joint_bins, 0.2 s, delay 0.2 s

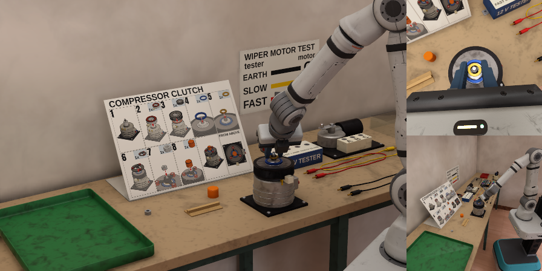R joints -1 5 136 -74 30 -70, 498 -103 148, 45 -47 -75, -72 -70 0, 25. Torso joints 412. Base. Camera -374 1388 781, 57 -76 -32, -81 -59 -3

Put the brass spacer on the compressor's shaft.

128 129 128 126 128 130 0 128 128 128 128
